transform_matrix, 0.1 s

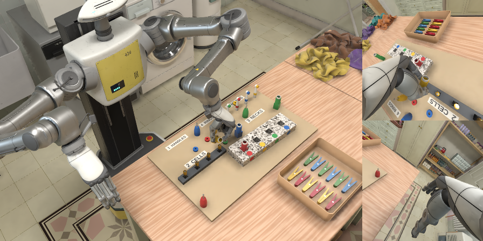R 567 -405 249, 0 1 -100, 100 -8 0, 104, tips 9 -10 133, 25 112 135, 7 113 135, -11 113 131. L 630 38 120, -9 -33 -94, -59 -74 32, 6, tips 16 -35 134, 17 -67 135, 7 -49 68, -11 -47 60. Base. Camera 1128 -572 1076, -51 45 -73, 70 71 -6
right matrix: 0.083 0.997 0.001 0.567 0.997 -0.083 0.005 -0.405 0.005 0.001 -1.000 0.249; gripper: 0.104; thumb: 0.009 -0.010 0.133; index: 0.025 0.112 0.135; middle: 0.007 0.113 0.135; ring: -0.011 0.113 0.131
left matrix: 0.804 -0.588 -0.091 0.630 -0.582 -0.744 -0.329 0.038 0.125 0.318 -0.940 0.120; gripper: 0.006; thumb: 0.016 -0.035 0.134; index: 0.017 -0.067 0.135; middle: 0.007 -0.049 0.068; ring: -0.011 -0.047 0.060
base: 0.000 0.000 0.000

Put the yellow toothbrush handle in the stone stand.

right matrix: 0.083 0.997 0.001 0.567 0.997 -0.083 0.004 -0.405 0.004 0.001 -1.000 0.249
left matrix: 0.560 -0.827 -0.048 0.648 -0.775 -0.502 -0.384 0.071 0.294 0.252 -0.922 0.129; gripper: 0.000; thumb: 0.017 -0.050 0.129; index: 0.019 -0.053 0.131; middle: 0.007 -0.048 0.068; ring: -0.011 -0.046 0.060
